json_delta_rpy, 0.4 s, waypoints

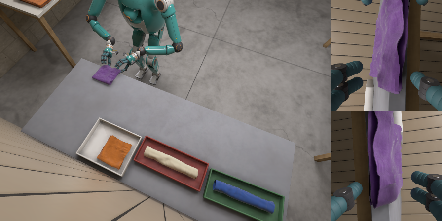R 556 -35 1, 93 36 -12, 13 -2 99, 61, tips 0 -40 146, 12 39 146, -12 38 146. L 548 84 8, 92 -36 -13, -15 -1 -99, 60, tips 0 39 146, 12 -38 146, -12 -38 147. Base. Camera 1178 762 1116, -38 -16 -91, -43 90 2

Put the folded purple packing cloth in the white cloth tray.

{"right": {"position": {"x": 16.1, "y": 0.9, "z": 0.0}, "thumb": {"thumb_x": 0.0, "thumb_y": -0.3, "thumb_z": 0.0}, "index": {"index_x": 0.0, "index_y": 0.4, "index_z": 0.0}}, "left": {"position": {"x": 13.3, "y": 0.1, "z": 0.3}, "rotation": {"roll": 0.2, "pitch": -0.1, "yaw": 0.0}, "grip": 0.47, "thumb": {"thumb_x": 0.0, "thumb_y": -0.7, "thumb_z": 0.0}, "index": {"index_x": 0.0, "index_y": 0.4, "index_z": 0.0}, "middle": {"middle_x": 0.0, "middle_y": 0.7, "middle_z": 0.0}}, "base": {"forward": 0.2, "left": 0.0, "turn_left": 0.0}}
